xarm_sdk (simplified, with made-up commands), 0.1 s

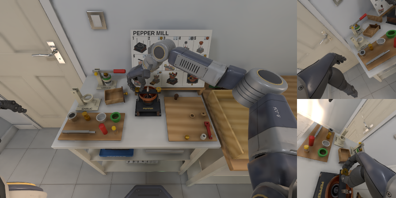R 548 59 155, -1 -1 -100, 35 94 -1, 17, tips 15 28 124, 24 59 125, 7 61 126, -9 40 61, -21 39 55. L 328 479 197, 0 0 -100, -100 0 0, 96, tips 15 12 123, 21 -106 124, 4 -106 125, -13 -107 122, -28 -104 102. Base. Head 0 49. Camera 112 2 577, 66 0 -75, 0 -100 0
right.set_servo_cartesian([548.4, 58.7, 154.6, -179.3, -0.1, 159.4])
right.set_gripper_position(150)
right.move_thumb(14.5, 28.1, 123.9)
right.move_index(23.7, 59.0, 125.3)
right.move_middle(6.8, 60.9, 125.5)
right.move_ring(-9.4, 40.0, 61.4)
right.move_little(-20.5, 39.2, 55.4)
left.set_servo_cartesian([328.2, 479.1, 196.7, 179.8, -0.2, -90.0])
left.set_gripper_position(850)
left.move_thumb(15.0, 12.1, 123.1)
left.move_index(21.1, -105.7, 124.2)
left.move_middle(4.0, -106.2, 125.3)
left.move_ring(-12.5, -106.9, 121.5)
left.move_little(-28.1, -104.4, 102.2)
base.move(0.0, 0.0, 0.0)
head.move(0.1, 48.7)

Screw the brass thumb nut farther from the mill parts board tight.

right.set_servo_cartesian([548.5, 57.7, 154.9, -179.2, -0.1, 138.9])
right.set_gripper_position(18)
right.move_thumb(17.0, 47.6, 117.8)
right.move_index(21.8, 48.9, 121.9)
right.move_middle(6.0, 48.9, 120.2)
right.move_ring(-9.4, 40.0, 58.4)
right.move_little(-20.5, 39.2, 53.4)
left.set_servo_cartesian([328.0, 479.1, 196.8, 179.9, -0.1, -90.0])
head.move(0.3, 48.7)
